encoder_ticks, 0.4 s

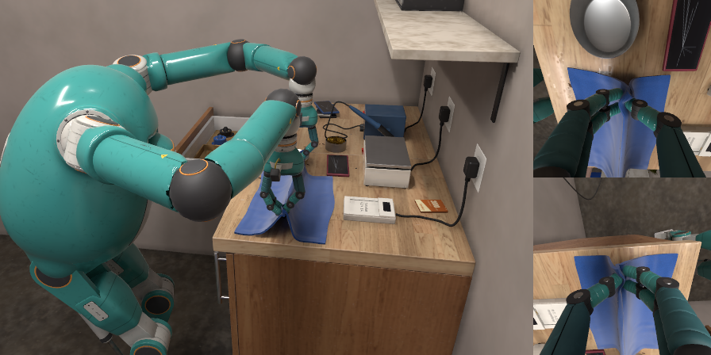R joints 91 76 -54 117 96 -97 -100, 445 -233 222, 1 -1 -100, -96 29 -1, 0, tips 0 -7 146, 12 9 147, -12 9 147. L joints 112 41 -73 83 -83 92 50, 528 32 221, -1 -1 -100, 96 -29 -1, 0, tips 0 10 146, 12 -7 146, -12 -6 147. Torso joints 422. Base. Camera 322 -1080 757, 9 88 -47, 99 -11 -1
3083,2908,1428,3376,3142,943,909,0,0,-7,146,12,9,147,-12,9,147,3324,2512,1213,2996,1103,3098,2619,0,0,10,146,12,-7,146,-12,-6,147,422,0,0,2048

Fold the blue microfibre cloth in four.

3190,2878,1421,3192,3179,856,798,0,0,17,132,12,-10,137,-12,-10,137,3413,2416,1224,2719,1123,3175,2467,0,0,-15,131,12,11,137,-12,13,137,423,0,0,2048
